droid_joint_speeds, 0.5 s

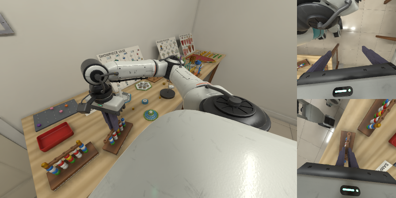R joints 81 57 -74 121 -89 100 -37, 380 -230 103, -1 1 -100, 98 20 0, 12. L joints 20 117 29 136 -35 101 -126, 195 285 290, 0 0 -100, 0 100 0, 128. Torso joints 286. Base. Head -60 39. Camera 113 -74 486, 39 -67 -63, -87 -50 0

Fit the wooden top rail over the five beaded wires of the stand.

[0.00, -0.01, 0.00, 0.01, -0.01, 0.00, 0.01, 0.82, 0.00, 0.00, 0.00, 0.00, 0.00, 0.00, 0.00, 0.00, 0.000, 0.000, 0.000, 0.000, 0.00, 0.00]
